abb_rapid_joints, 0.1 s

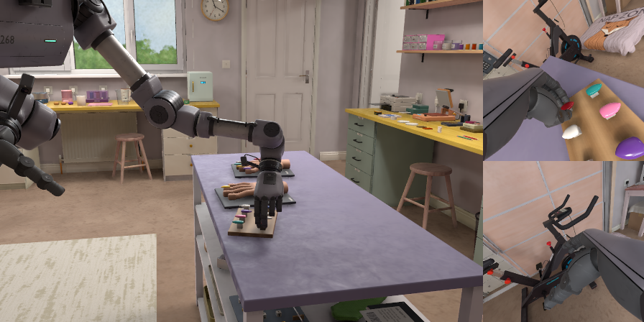R joints -15 -7 132 -48 -73 110, 390 -374 295, 78 -10 -62, -17 -98 -5, 96, tips 15 -12 123, 26 105 124, 5 106 125, -16 106 122, -40 102 103. L joints 31 14 52 51 -84 -93, 532 291 36, 1 -3 -100, -18 98 -3, 12, tips 15 -33 124, 22 -61 125, 5 -60 125, -11 -40 65, -27 -38 59. Torso joints 739. Base. Camera 843 -793 489, -31 92 -24, 95 32 0
T_ROB_R: MoveAbsJ [-15.3,-6.9,131.8,-48.1,-73.2,110.5], vmax, fine, tool0;
T_ROB_R: g_MoveTo 96.0;
T_ROB_R: Set_thumb [15.0,-12.0,123.1];
T_ROB_R: Set_index [25.9,105.4,124.4];
T_ROB_R: Set_middle [5.0,106.3,125.3];
T_ROB_R: Set_ring [-16.1,106.2,121.7];
T_ROB_R: Set_little [-39.7,102.0,103.2];
T_ROB_L: MoveAbsJ [31.1,13.6,51.7,50.7,-83.7,-92.9], vmax, fine, tool0;
T_ROB_L: g_MoveTo 12.0;
T_ROB_L: Set_thumb [14.9,-33.2,124.1];
T_ROB_L: Set_index [21.7,-60.7,124.9];
T_ROB_L: Set_middle [5.0,-59.6,125.2];
T_ROB_L: Set_ring [-11.3,-40.2,64.9];
T_ROB_L: Set_little [-27.1,-37.7,58.7];
Set_torso [738.7];
Set_base [0.0,0.0,0.0];

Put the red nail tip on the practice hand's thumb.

T_ROB_L: MoveAbsJ [30.7,13.7,53.1,50.8,-84.4,-92.1], vmax, fine, tool0;
T_ROB_L: g_MoveTo 0.0;
T_ROB_L: Set_thumb [15.9,-41.1,121.7];
T_ROB_L: Set_index [21.6,-57.4,123.5];
T_ROB_L: Set_middle [5.0,-54.3,123.3];
T_ROB_L: Set_ring [-11.3,-40.2,61.9];
T_ROB_L: Set_little [-27.1,-37.7,56.7];
Set_base [0.1,0.0,0.0];
